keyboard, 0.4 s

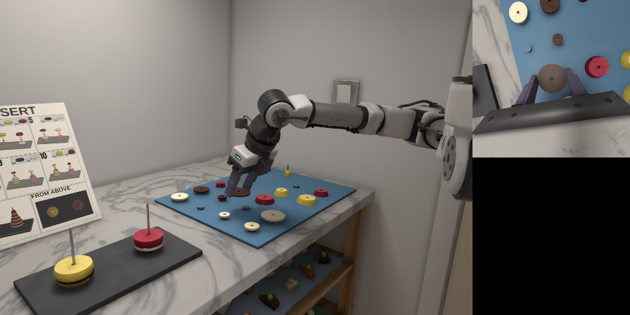R 11 278 770, -32 90 30, 68 1 73, 53. Base. Camera 352, 0 25 97, 100 -2 0

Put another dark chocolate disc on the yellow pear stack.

> a58 r34 s62 x2
